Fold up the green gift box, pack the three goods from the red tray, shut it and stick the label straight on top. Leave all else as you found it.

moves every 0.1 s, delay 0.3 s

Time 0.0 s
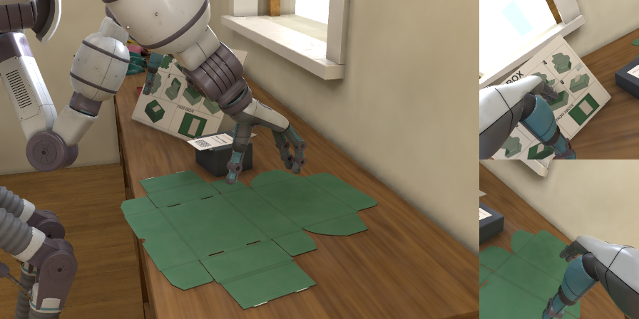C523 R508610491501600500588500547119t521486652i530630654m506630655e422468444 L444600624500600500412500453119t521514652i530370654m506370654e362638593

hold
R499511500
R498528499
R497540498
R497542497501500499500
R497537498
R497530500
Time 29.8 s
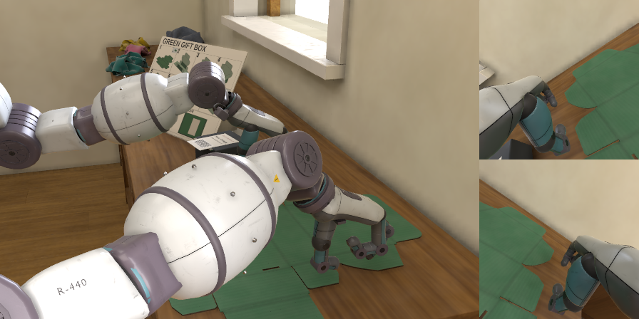C523 R543627431510599503595490529028t524525634i525592635m509555593e437582334 L512626529510599504405510471028t524476633i525408635m508445593e371601521

R501520500 L499520501
R500513500 L499514500
R498512500 L499513500
R499508500 L500507500
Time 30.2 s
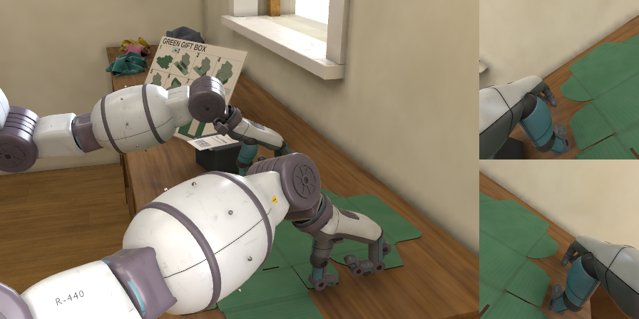C523 R543636431510600503595490530028t524525634i525592635m509555593e435585335 L512635529510599503405510471028t524476633i525408635m508445593e369603519

R500508500t501499501
Rt501498501 L501503500
Rt502497502
Lt500501501
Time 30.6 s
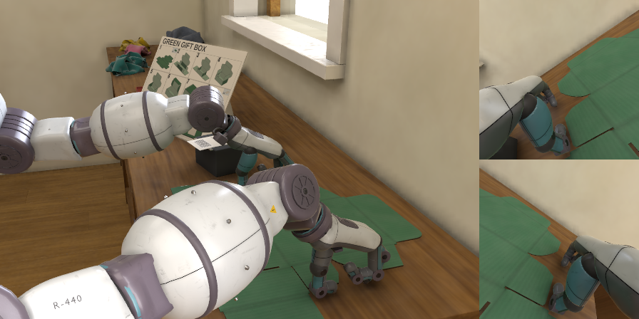C523 R543639431510599503595490530027t523526632i525592635m509555593e434586336 L512639529510599503405510471028t524475633i525408635m508445593e368603519

R500505502t502497503 L502502498
R498505504 L503503496
R497505507t502497503 L503503494
R497504509t503496503 L503502493t502502502
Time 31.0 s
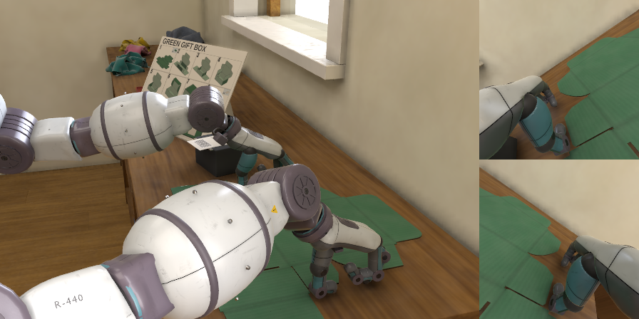C523 R543639431509600503595490530027t523525632i525592635m509555593e435585336 L511640529510599503405510471028t524475632i525408635m508445593e368603518

R498501507 L503498494
R499497504t504496503 L502494496
R499492503501500499500 L502490496t504502501
R498488504t506498502e503496497 L502486496t505501500
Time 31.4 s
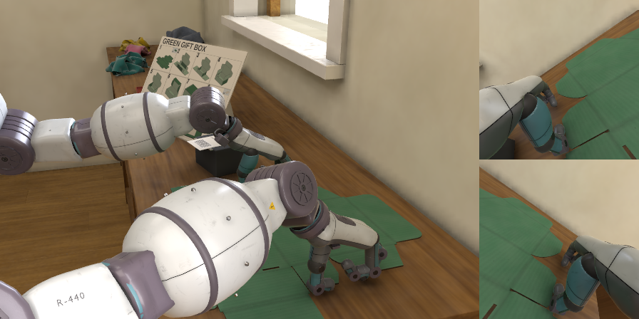C523 R542639433509600503595490530028t522525633i525592635m509555593e435586337 L512639527509599503405510471028t522475633i525408635m508445593e369603517

R498484506 L502484494t506500500
R497483508t508500499 L502483491
R496483512t508501499 L503484488t507500500
R495484515t508501498 L505484485499499500500
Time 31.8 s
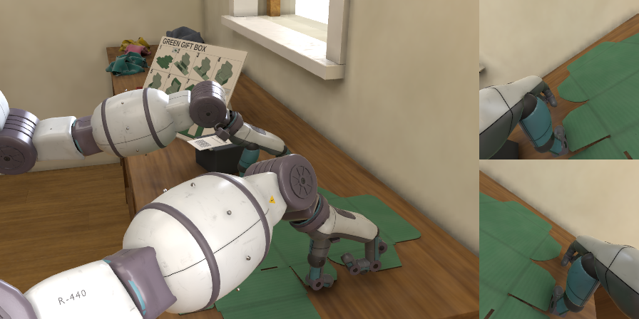C523 R542636433510599503595490530031t521522635i525592635m509555593e435585336 L513636527510599504405510471030t521477634i525408635m508445593e370603518

R495485519503501501500t509501499 L506486482496499499500t508500500
R496488522506501502500 L508488480493500498500t508501500e507500494
R497492524508501503500 L511493479492500498500t508501501
R498497525509501503500 L513496479492499498500
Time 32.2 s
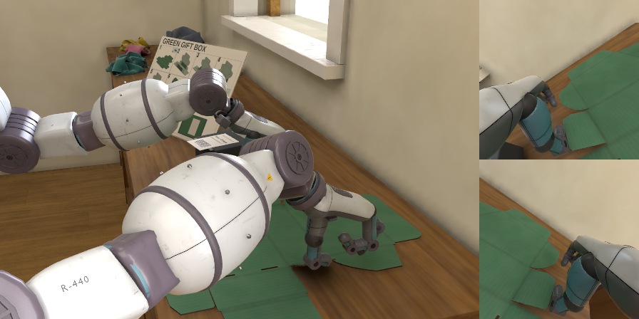C523 R540627437510599504595489530029t522524633i525592635m509555593e437584337 L514627523510599503405511471028t522476633i525408635m508445593e372602517

R499502524509501503500 L513500480492499497500e505500497
R499506522508501502500 L512504481492499497500e502498506
R500512521507501501500t499499502 L511510483492499497500t499501501e500499502
R499517521508500501500t498499502 L511515484492500497500
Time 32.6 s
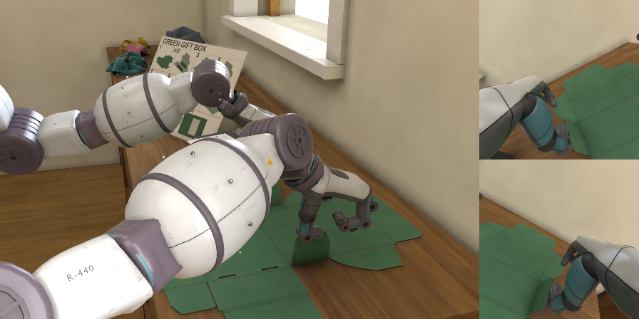C523 R538621446505599516595490529028t529524632i525592635m509555593e438584341 L517622514513599491405510470028t529476633i525408635m508445593e376602514

R499515520509500502500t497500501 L511518484492500496500
R499514518510501502500t496500500 L510519484491500496500t496500501e498502496
R498513518510501502500t496500500 L508515484491500496500t494500501e497499505
R497513516509500502500t497500500 L507513486491500496500t495500500e498500503
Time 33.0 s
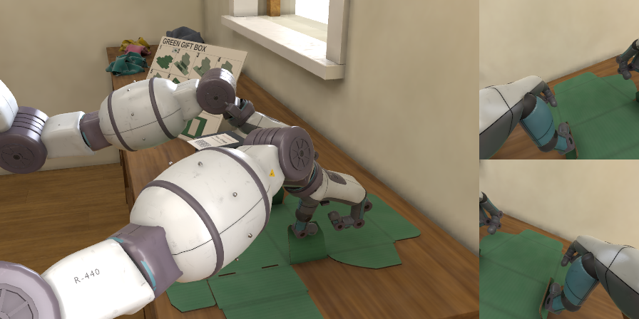C523 R538626456502596527596490528029t529524634i525592635m509555593e437588346 L522625507516596479406509468029t531476633i525408635m508445593e377601515

R497514514507500502500t498500500 L505514487493500497500t496499500e498502495
R497515511504500501500 L504515488495500498500e498503493
R498512507502500500500 L503511491t499499500e499501498
R498508504 Lt499500500e499499504
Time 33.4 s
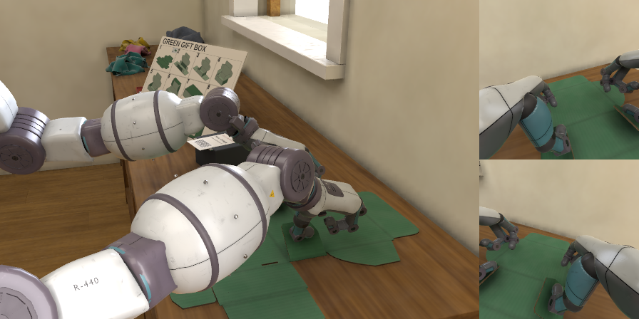C523 R537630463499593538596490526029t525524634i525592635m509555593e434591350 L525631500521593469406510467029t525476634i525408635m508445593e377602514

R500485499 L499484502
R501461493499500500500t500500499 L497461508501500500500t500501500
R501450486494500498500e515484486 L494450512506500502500
R500455483489500497500e517483487 L491455513511500504500t502500499
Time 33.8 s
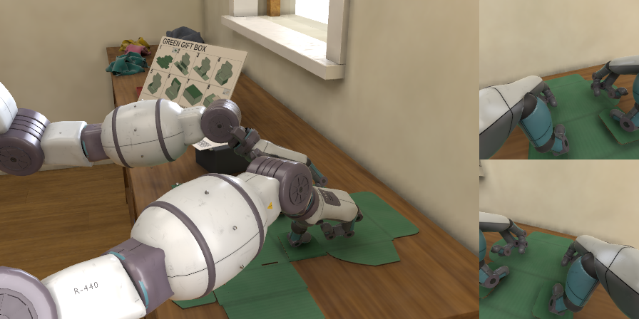C523 R536635466498591542596490526029t524524634i525592635m509555593e432593353 L527635496522591465406510467028t523475634i525408635m508445593e376602514

R501472488491500498500e512488493 L493472509509500503500
Re506495498 L497491504
R500501500499500500500
L501501500500500501500
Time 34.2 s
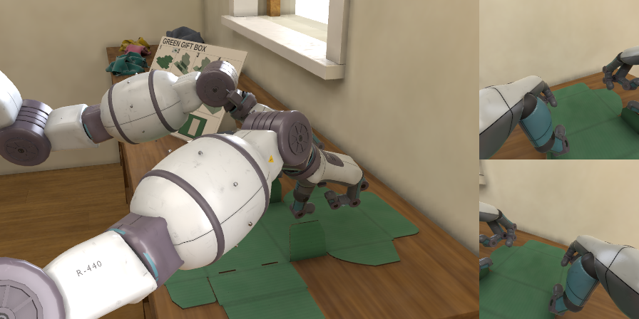C523 R537615460501594533596489527028t524524633i525592635m509555593e437588348 L524615502520594474406511467029t523476633i525408635m508445593e378599519

hold
hold
hold
hold
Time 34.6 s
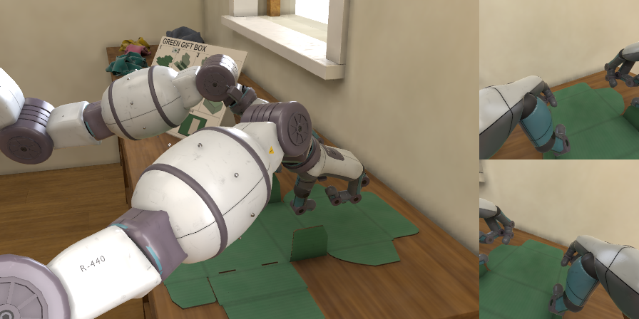C523 R537615460502595531596490527028t524524633i525592635m509555593e438587347 L524615502519595475406510467028t524476633i525408635m508445593e379598520

hold
L499500500
L499500500
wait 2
R493500500499492499500 L494500499501508499500
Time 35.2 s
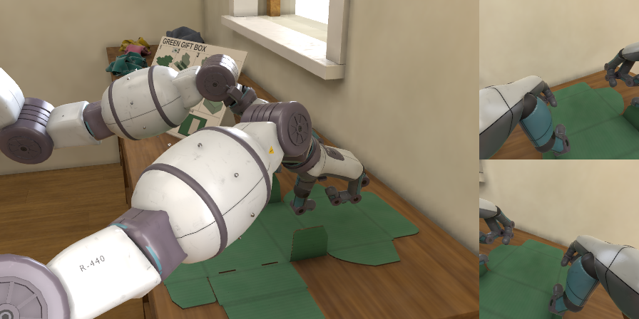C523 R537615460501595531596490527028t524524633i525592635m509555593e438587347 L523615502519595475406510467028t524476633i525408635m508445593e379598520

R487500501498485498500 L489500498503515499500
R485499501498482497500 L487499498504518499500
R485499501498481497500 L487499497503519499500
R485498501498481497500 L486500497503519499500
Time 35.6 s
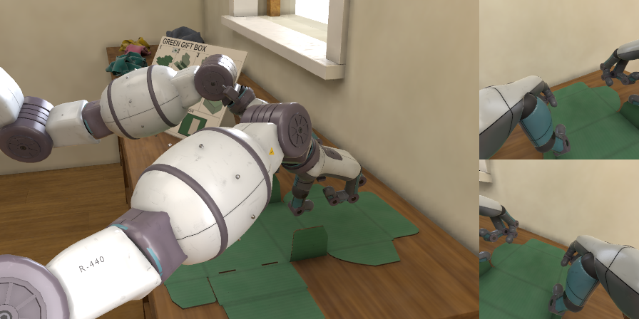C523 R535615460500595530593489534028t524524633i525592635m509555593e439586346 L522615502517595476404511475028t524476633i525408635m508445593e378598522

R485498501498481497500 L487500497503519499500
R485499501498481498500 L487499497503519499500
R485499501498481498500 L487499497502519499500
R485499501498481498500 L487499497502519499500
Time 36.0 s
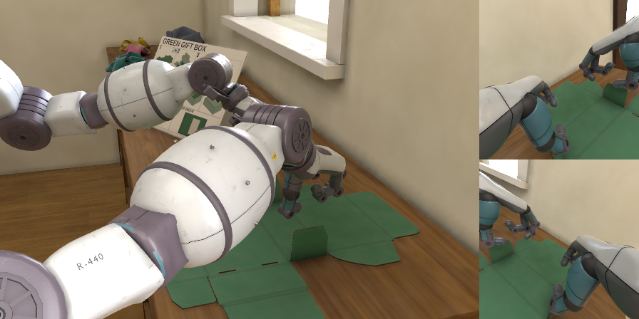C523 R528614460498596526580486558028t524524633i525592635m509555593e441581339 L516615500513597478401513502028t524476633i525408635m508445593e375594531

R485500501498481498500 L487501497503519499500
R486505500499482497500 L488506497503519499500
R488510499500482497500 L489511498502519498500
R490517497501481497500 L489517497501519497500
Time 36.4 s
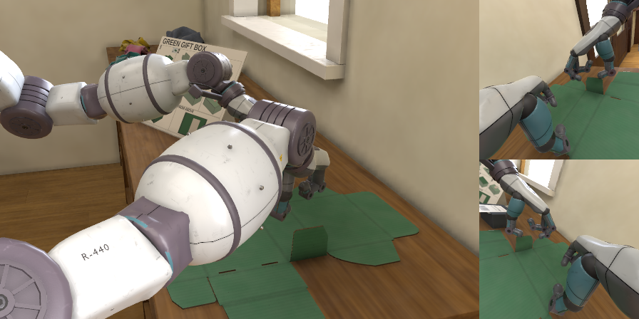C523 R522614461495597522564486576028t524524633i525592635m509555593e444576335 L511615499509597479404514526028t524476633i525408635m508445593e373590539

R492522497501481497500 L491522497500518497500
R494531498501482498500 L495531499500518497500
R499535500501484498500 L500535499500516498500
R506525502501491499500 L506525501500510499500
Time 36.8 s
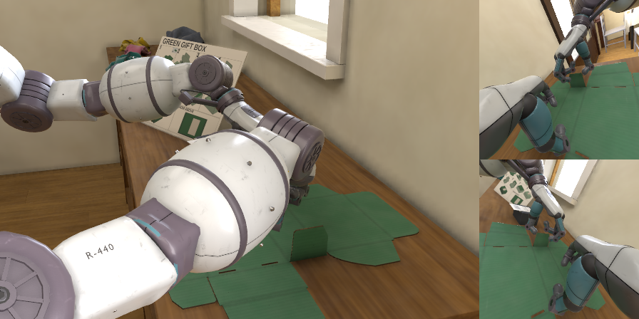C523 R517619460495598520537483591028t524524633i525592635m509555593e445574334 L505620498507598481418516554028t524476633i525408635m508445593e373588543

R510510503500497500500e506498511 L511509502
R512500501 L512500501
R512500499 L512499499
R512500499 L512501498
